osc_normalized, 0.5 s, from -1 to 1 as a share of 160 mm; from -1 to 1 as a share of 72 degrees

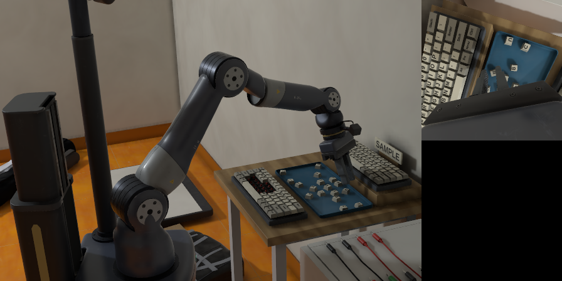R 597 246 50, 27 -21 -94, -60 -80 1, 20. Camera 300 -1347 816, -4 93 -37, 100 2 -6

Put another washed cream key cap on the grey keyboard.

[-0.002, 0.011, -0.144, 0.000, 0.000, 0.000, 0.64]
